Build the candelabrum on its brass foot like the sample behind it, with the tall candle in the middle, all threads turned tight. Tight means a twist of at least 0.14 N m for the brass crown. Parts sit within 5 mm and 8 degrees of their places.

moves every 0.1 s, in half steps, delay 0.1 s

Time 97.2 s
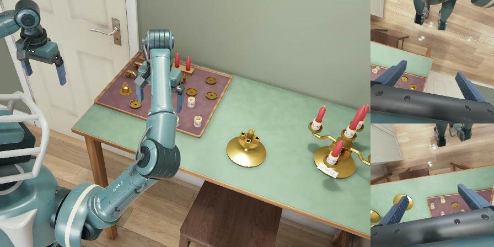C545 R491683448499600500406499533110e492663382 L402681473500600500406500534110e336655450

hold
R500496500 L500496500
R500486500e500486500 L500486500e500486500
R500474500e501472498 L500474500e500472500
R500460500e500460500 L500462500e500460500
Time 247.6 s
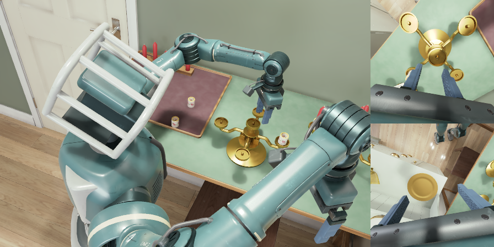C545 R562644339500600501480499598110e506625304 L575712469500600500480500598045e512671507

L397522548500462500500
L397526548500462500500
L397528548499462502500
L397528548499462502500
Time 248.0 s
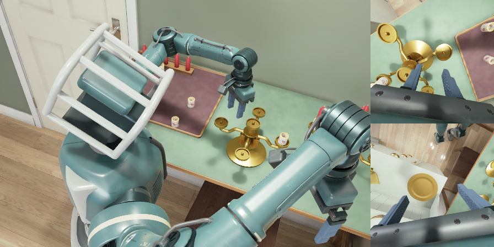C545 R562644339500600501480499598110e506625304 L551717480501600500451501587045e493675522

L398530546499462502500
L398530546500460503500
L398532546500460503500
L400536548500462500500
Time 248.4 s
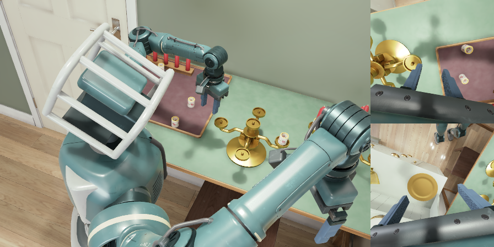C545 R562644339500600501480499598110e506625304 L530723490500600499429501570045e471681530

L401542546500462500500
L406548543500462500500
L420558536500464500500
L437564530502468501500e411520478
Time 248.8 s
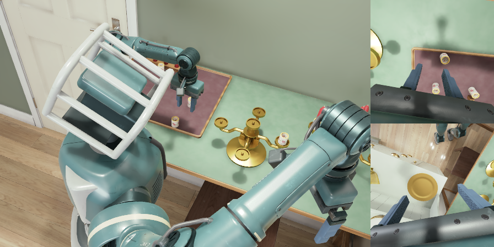C545 R562644339500600501480499598110e506625304 L510732499501600500412501548045e445686531

L460554518502476501500
L482540508500484500500
L495522503
hold
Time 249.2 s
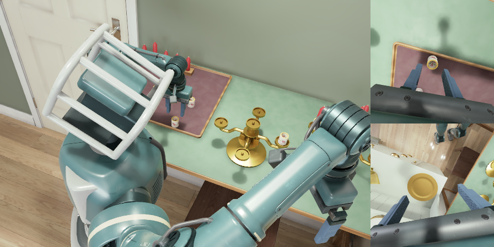C545 R562644339500600501480499598110e506625304 L503742502501600500406501534045e431689528

hold
hold
L501510498
L501524498
L500542500
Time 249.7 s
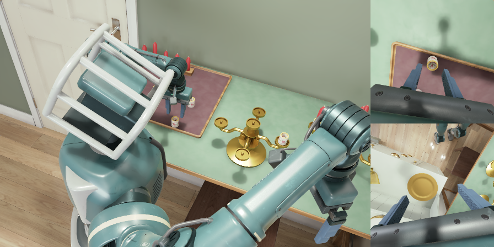C545 R562644339500600501480499598110e506625304 L503744502501600500406501534045e431689527

L500552503
L500548500
L500534500
L500516500500500500500
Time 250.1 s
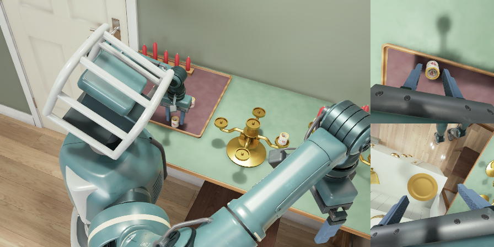C545 R562644339500600501480499598110e506625304 L503754502501600500406501534045e432688528

hold
hold
L500500500500500500479
hold
hold
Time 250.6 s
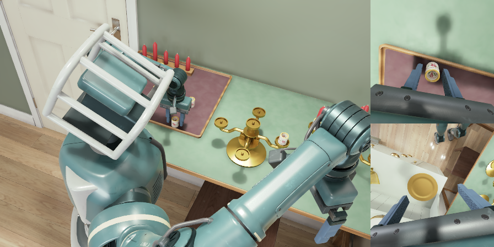C545 R562644339500600501480499598110e506625304 L503755502501600500406501534043e432688528

hold
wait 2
L500498500500500500496
L501486498
L504472495
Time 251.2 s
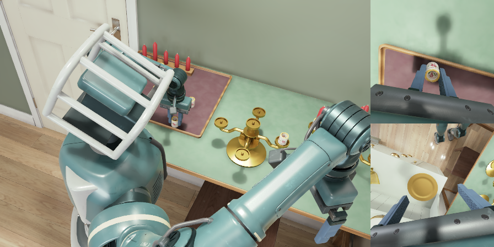C545 R562644339500600501480499598110e506625304 L503755502501600500406501534028e432688528

L513450485
L527434473
L544430456
L556436442
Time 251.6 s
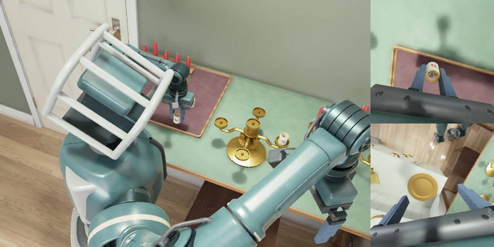C545 R562644339500600501480499598110e506625304 L506745499501600500406501534028e436688529

L564446433e613480511
L568452429e622470500
L572460427e624468492
L573464426501500498500e622468482
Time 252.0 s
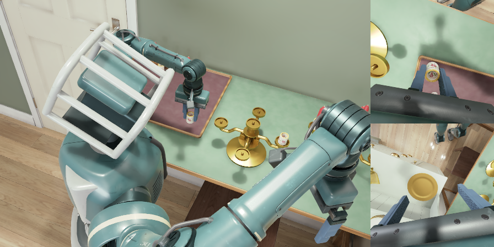C545 R562644339500600501480499598110e506624304 L518733486500600500406500534028e458684532

L572468424e614466473
L572466424e610468463
L572468424
L573468426
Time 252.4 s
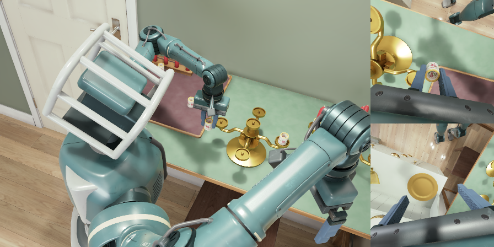C545 R562644339500600501480499598110e506625304 L534726471501600501406500534028e483677527

L572468424
L570468426
L568470429
L561474436501500498500
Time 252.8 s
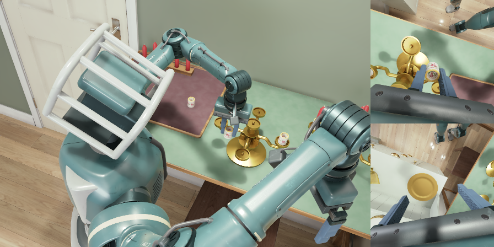C545 R562644339500600501480499598110e506625304 L549719455500600501406500534028e503672515

L545482454
L528488471e524486470
L513494488
hold
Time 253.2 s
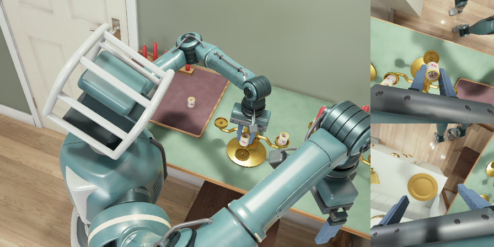C545 R562644339500600501480499598110e506625304 L559715445501600501406500534028e513669505

hold
hold
hold
L500508500
L500520500
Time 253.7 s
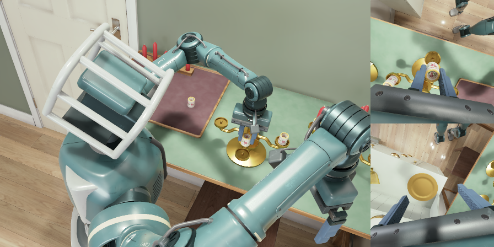C545 R562644339500600501480499598110e506625304 L559715445501600501406501534028e514669504

L499538502
L499548502
L500542500
L500532500
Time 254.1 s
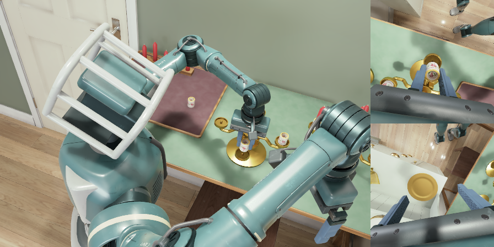C545 R562644339500600501480499598110e506625304 L559722445501600501406500534028e514672505

L500522500
L500518500
L500518500
L500518503
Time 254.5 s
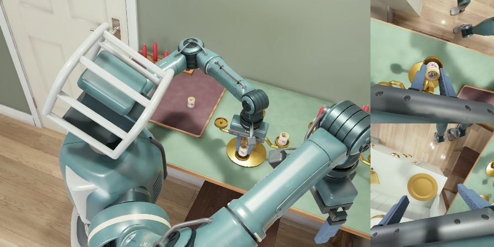C545 R562644339500600501480499598110e506625304 L559728445501600501406500534028e514675505

hold
hold
hold
hold
L500502500500500500512
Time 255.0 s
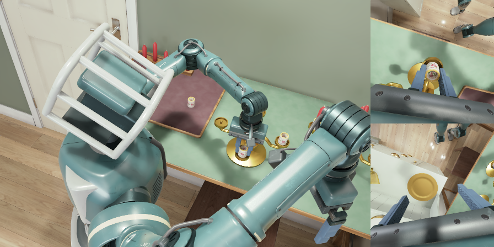C545 R562644339500600501480499598110e506625304 L559729445501600501406501534028e514676506

hold
hold
hold
L500496500
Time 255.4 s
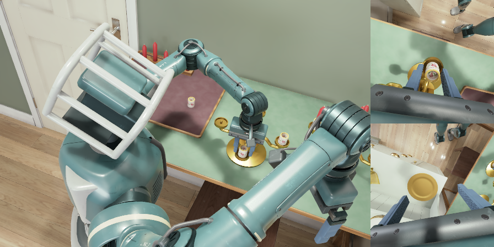C545 R562644339500600501480499598110e506625304 L559730445501600501406501534040e514676506

L500486500
L500468503
L496442510e489468504
L490424523500500500505
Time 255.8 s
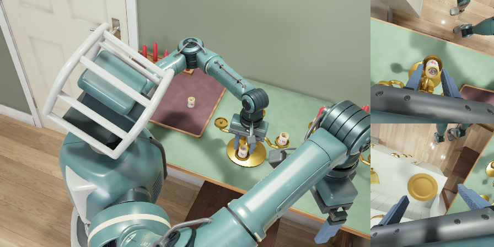C545 R562644339500600501480499598110e506625304 L559725445501600501406501534040e514675506

L477436554
L463464585
L454494601
L453512602
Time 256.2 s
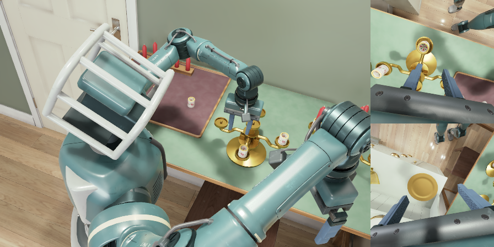C545 R562644339500600501480499598110e506625304 L553714458501600501406501534045e506670512

L454526601
L454532601499500502500e409526553
L456538599e408526544
L456540599e406528537
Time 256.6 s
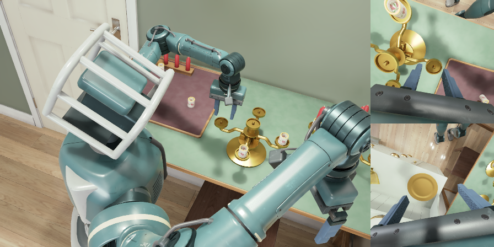C545 R562644339500600501480499598110e506625304 L545719477501600500406501534045e487676525

L457544598
L455542597
L455542597
L457542598
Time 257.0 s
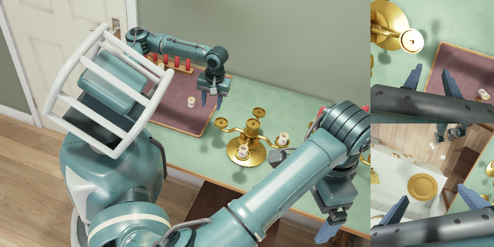C545 R562644339500600501480499598110e506625304 L535727497501600500406501534045e468682531

L457542598
L458540596500500500500
L459540592
L462536583
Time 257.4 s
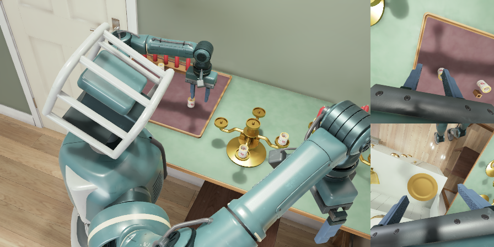C545 R562644339500600501480499598110e506625304 L525737520501600500406501534045e451686532

L472526563
L483516538
L493508517
hold
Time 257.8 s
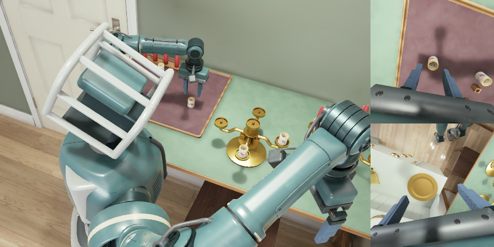C545 R562644339500600501480499598110e506625304 L520742531501600500406501534045e444687531

hold
hold
L501510498499500502500
L501524498
L500544500
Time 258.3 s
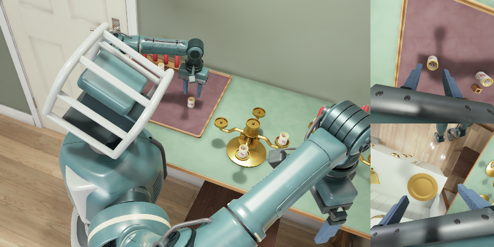C545 R562644339500600501480499598110e506625304 L520743532501600500406501534045e443687531

L500554500
L498550499
L500534500
L500516500
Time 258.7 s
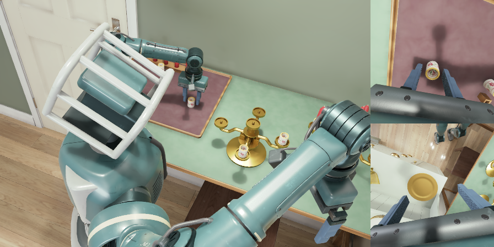C545 R562644339500600501480499598110e506625304 L520753531500600499406501534045e444688531

hold
L500500500
L499500502500500500479
hold
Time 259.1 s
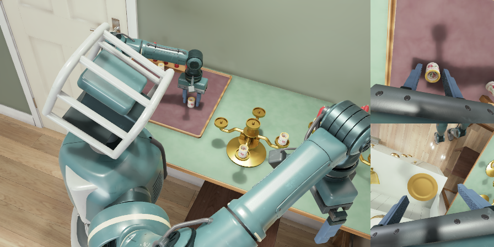C545 R562644339500600501480499598110e506625304 L520755531501600499406501534045e445688531

hold
hold
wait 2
L501498498
L501486498
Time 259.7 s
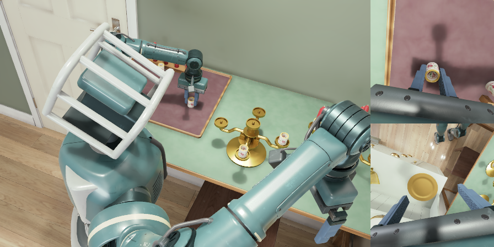C545 R562644339500600501480499598110e506625304 L519755532501600499406501534028e445688531

L507472495
L525456487
L546444474
L568440461
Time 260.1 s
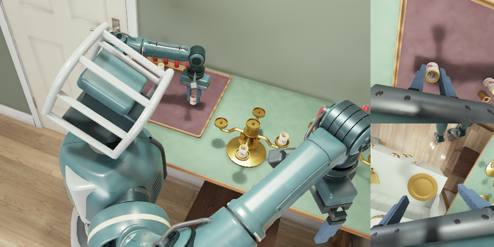C545 R562644339500600501480499598110e506625304 L523748530501600499406501534028e446687531

Re499500502 L579444452e581484502
L584450449
L586452450
L586456450497500500500
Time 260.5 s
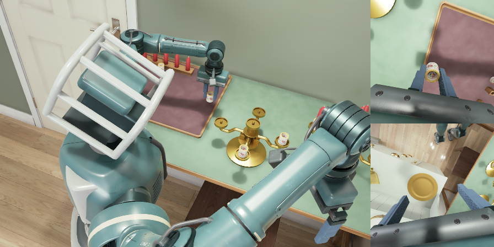C545 R562644339500600501480499598110e506625304 L539737520500600499406500534028e462685532

L589454450
L587454449
L587454449500500500500e594470463
L584456449
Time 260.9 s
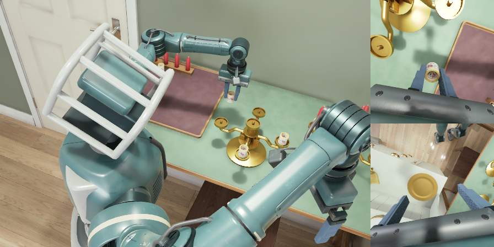C545 R562644339500600501480499598110e506625304 L557727510500600498406500534028e482681528

L587454449
L582458452
L574462458
L553472470
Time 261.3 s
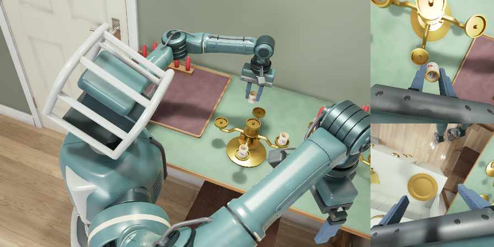C545 R562644339500600501480499598110e506625304 L573719501499600498406500534028e500675518

L533482481
L515492492
hold
L500500500
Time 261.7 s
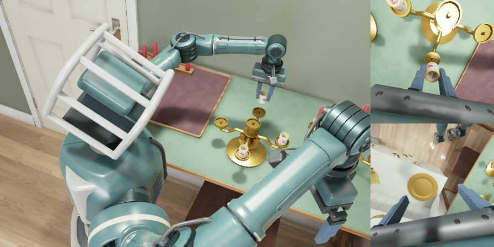C545 R562644339500600501480499598110e506625304 L581715496500600498406500534028e508673511

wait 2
L500510500
L500522500
L500538500499500502500
L500546500
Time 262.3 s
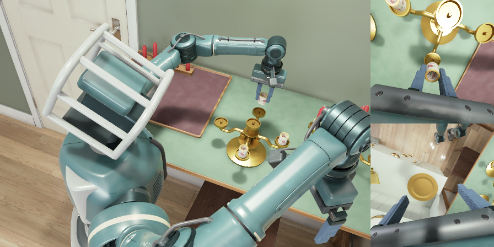C545 R562644339500600501480499598110e506625304 L581717496500600498406500534028e508674511

L500542500
L500532500
L500522500e495502503
L500518500
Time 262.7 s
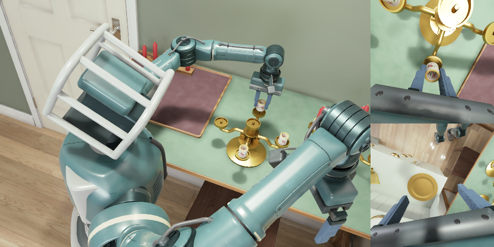C545 R562644339500600501480499598110e506625304 L581725496499600497406500534028e508678512

L500516500
L498518499
L498512499
hold
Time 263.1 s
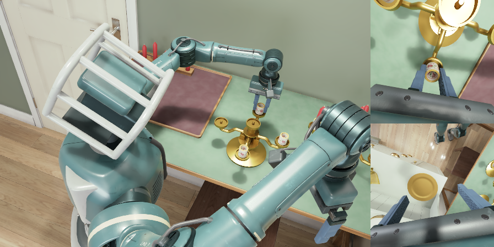C545 R562644339500600501480499598110e506625304 L581729496499600497406500534028e508678512

hold
L500502500500500500512
hold
L500500500
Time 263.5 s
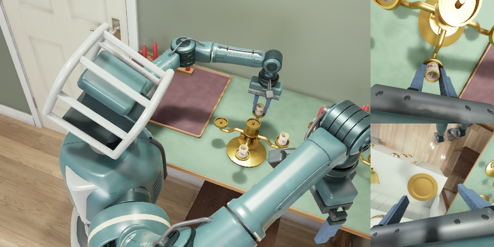C545 R562644339500600501480499598110e506625304 L581730496499600497406500534034e507679513

hold
L500490500
L500478500
L501452498
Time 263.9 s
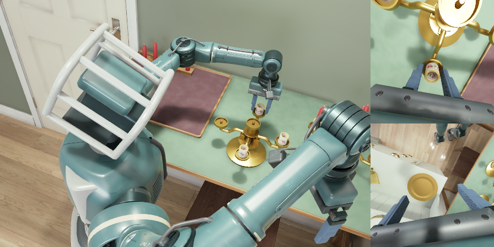C545 R562644339500600501480499598110e506625304 L581730496499600498406500534040e507679513

L501422498
L490404505500500500505
L473404516
L445430532e455470530
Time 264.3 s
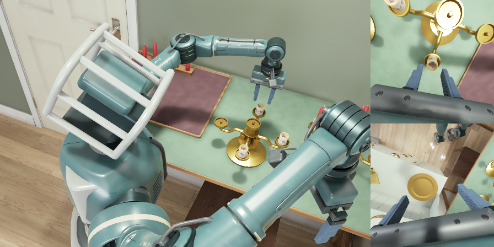C545 R562644339500600501480499598110e506625304 L580715496500600498406500534042e508673511

L419470546
L403506553500500500500
L400526556
L402536555
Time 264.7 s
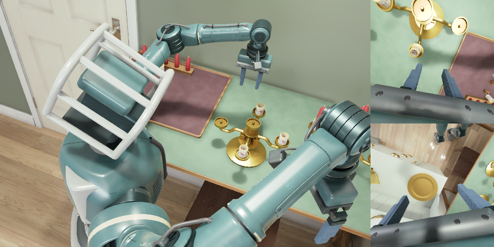C545 R562644339500600501480499598110e506625304 L565707505500600498406501534045e494671521

L403542553
L403544553502500501500
L403544553
L403544553
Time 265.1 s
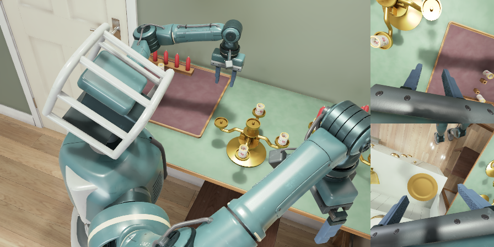C545 R562644339500600501480499598110e506625304 L545715516500600498406501534045e473678530

L406542553500500500500
L406542553
L404542552
L403542553
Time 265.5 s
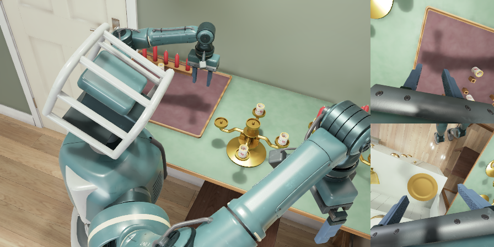C545 R562644339500600501480499598110e506625304 L527723525501600499406501534045e451685532

L404542552e405528478
L404542552e407530472
L404542552e416526469
L407542552e421520466
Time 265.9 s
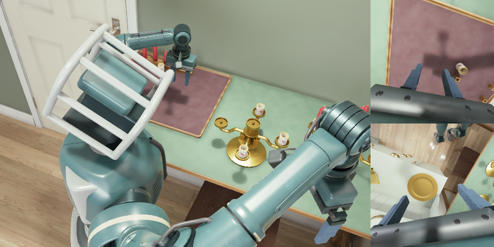C545 R562644339500600501480499598110e506625304 L505733537501600499406501534045e430691527

L411540550503500500500e432518465
L428532540e447514470
L449522527
L473514516
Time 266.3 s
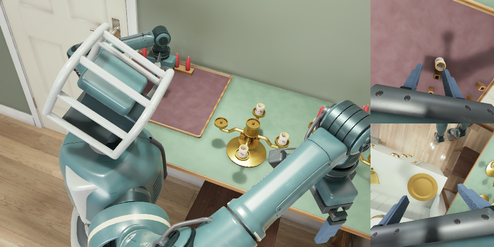C545 R562644339500600501480499598110e506625304 L486741547501600500406501534045e416694520

L491504508
L497502503
L500500500
hold
L500504500
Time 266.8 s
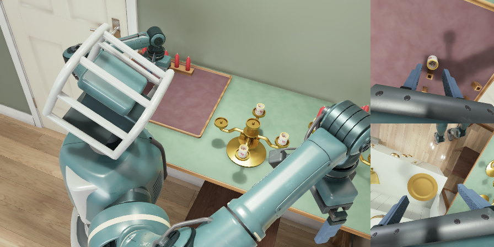C545 R562644339500600501480499598110e506625304 L483742549501600500406501534045e414695518

L500516500
L500532500
L498550499
L498554499
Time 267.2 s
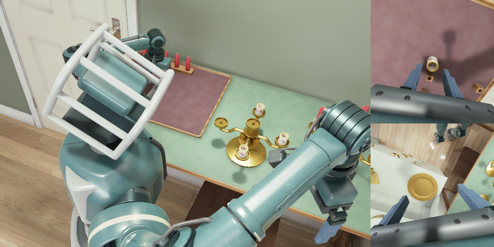C545 R562644339500600501480499598110e506625304 L483746549501600500406501534045e413695518

L500542500e498504499
L500524500e504508501
L501510498
hold
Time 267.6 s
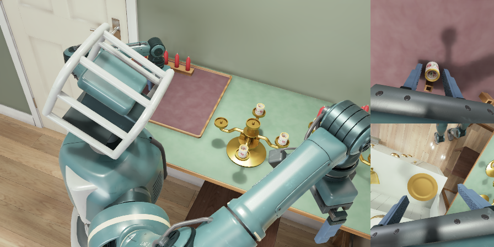C545 R562644339500600501480499598110e506625304 L483754549501600500406501534045e413695518

hold
L500500500500500500479
hold
hold
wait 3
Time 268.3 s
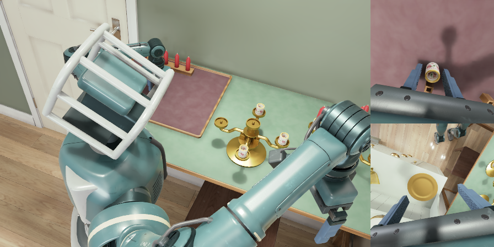C545 R562644339500600501480499598110e506625304 L483755549501600500406501534042e413695518

hold
hold
hold
L500498500500500500495
L500492500
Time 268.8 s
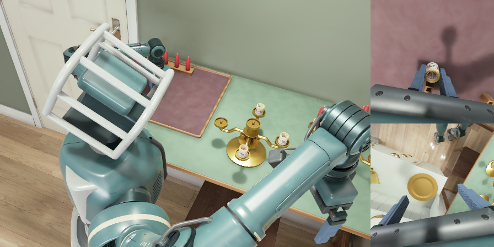C545 R562644339500600501480499598110e506625304 L483755549501600500406501534028e413695518

L501478498
L513462485
L534446464
L553444443
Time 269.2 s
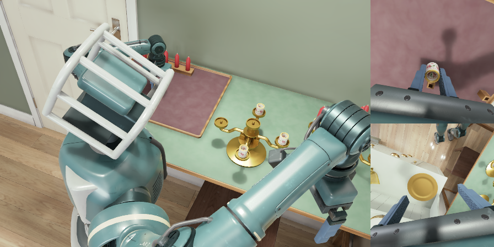C545 R562644339500600501480499598110e506625304 L484751548501600500406501534028e414695518

L566448428
L571456419498500499500e553494528
L574460416e562492530
L574460419
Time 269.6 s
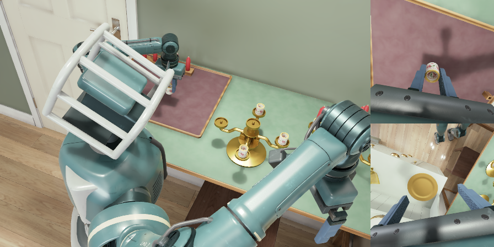C545 R562644339500600501480499598110e506625304 L498739532501600500406501534028e421693523

L574462419
L574462419
L574462419498500499500
L574460419
